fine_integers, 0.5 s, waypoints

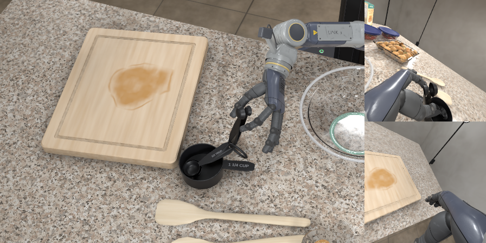R 592 2 256, 0 0 -100, 100 0 0, 96, tips 15 -12 123, 21 106 124, 4 106 125, -13 107 122, -28 104 102. L 588 537 137, 89 6 -46, 7 -100 -1, 66, tips 20 -23 125, 21 -69 126, 4 -139 114, -16 -134 108, -36 -120 90. Camera 905 1315 1264, -14 -59 -80, -93 36 -11
59203,200,25596,-22207,-22213,47,9600,1492,-1201,12307,2112,10563,12425,394,10632,12533,-1256,10666,12163,-2815,10435,10224,58828,53656,13747,-26463,-872,-16128,6609,1973,-2303,12509,2080,-6888,12631,374,-13936,11414,-1595,-13367,10835,-3555,-11954,9002

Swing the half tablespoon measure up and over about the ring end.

59208,197,25592,-22207,-22212,25,9600,1492,-1200,12307,2113,10562,12425,393,10631,12533,-1256,10666,12164,-2815,10434,10224,59677,53758,13946,-27400,-946,-14315,6546,1988,-2323,12511,2101,-6884,12531,379,-13933,11418,-1600,-13381,10824,-3559,-11963,9000
